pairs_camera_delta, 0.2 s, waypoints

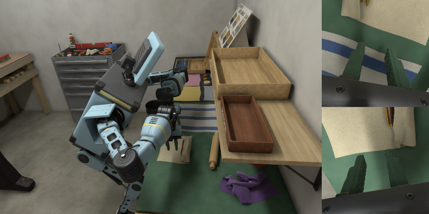R 59 206 1102, 16 85 50, 98 -6 -20, 30. L 88 99 1280, 34 82 46, -93 21 32, 31. Base. Camera 833, -8 -85 -52

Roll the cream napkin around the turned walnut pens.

R: position x=+0 y=+0 z=-1 rotation rx=+0.1 ry=+0.4 rz=-0.8 | L: position x=+0 y=+1 z=-1 rotation rx=+0.0 ry=+0.0 rz=-0.2 | base forward=-33 left=-31 turn_left=-0.1
